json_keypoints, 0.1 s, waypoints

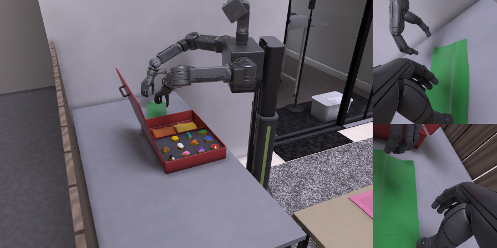R 566 -256 91, 0 0 -100, 56 83 0, 51, tips 13 8 104, 18 71 105, 3 71 105, -11 72 102, -23 73 92. L 476 -107 91, 0 0 -100, -60 80 0, 51, tips 13 -8 104, 18 -71 105, 3 -72 105, -11 -72 102, -23 -73 92. Base. Camera 422 1612 951, -4 -86 -51, -100 6 -2
{"right": {"points": [565.8, -255.9, 211.0, 546.3, -285.6, 91.0, 585.9, -227.0, 90.9], "thumb": [12.8, 7.9, 104.3], "index": [17.6, 71.2, 105.2], "middle": [3.4, 71.3, 105.3], "ring": [-10.8, 71.7, 102.1], "little": [-22.9, 73.5, 91.9]}, "left": {"points": [475.5, -107.1, 210.8, 454.4, -78.5, 90.8, 497.1, -135.3, 90.8], "thumb": [12.8, -7.7, 104.4], "index": [17.6, -71.2, 105.4], "middle": [3.1, -71.6, 105.3], "ring": [-10.7, -71.9, 101.9], "little": [-22.7, -73.3, 91.6]}, "base": [0.0, 0.0, 0.000]}

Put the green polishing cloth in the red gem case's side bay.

{"right": {"points": [570.8, -241.7, 210.0, 558.3, -274.6, 90.0, 583.8, -209.0, 90.0], "thumb": [12.1, 7.8, 104.3], "index": [17.3, 71.4, 105.2], "middle": [3.4, 71.6, 105.0], "ring": [-10.8, 71.2, 102.1], "little": [-22.9, 72.8, 91.8]}, "left": {"points": [472.3, -119.6, 210.3, 457.8, -86.8, 90.2, 487.7, -152.3, 90.3], "thumb": [12.9, -7.4, 104.5], "index": [17.7, -71.2, 105.5], "middle": [3.1, -72.0, 105.3], "ring": [-10.7, -72.1, 101.9], "little": [-22.6, -74.4, 91.6]}, "base": [-0.2, 0.0, 0.000]}
